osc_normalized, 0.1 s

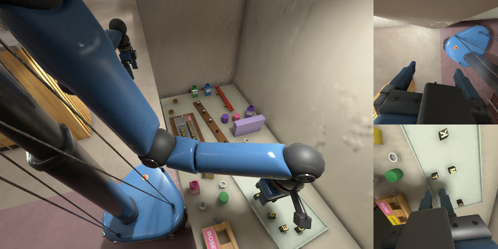R 362 -521 88, 0 0 -100, 94 -35 0, 23. L 300 329 143, 1 0 -100, -56 -83 -1, 94. Base. Camera 91 -536 629, 34 57 -75, 82 -57 -6

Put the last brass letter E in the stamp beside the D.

[0.005, -0.113, -0.064, 0.000, 0.000, 0.000, 0.52, 0.000, 0.000, 0.000, 0.000, 0.000, 0.000, -1.00, 0.000, 0.000, 0.000]
